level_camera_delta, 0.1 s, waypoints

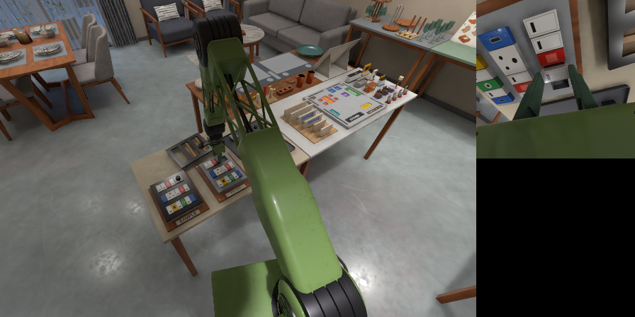R -116 926 807, 0 100 0, -55 0 83, 44. Head -11 49. Camera 987, 0 75 66, 100 0 0

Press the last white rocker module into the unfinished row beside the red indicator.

R500516499500500500494 E495500
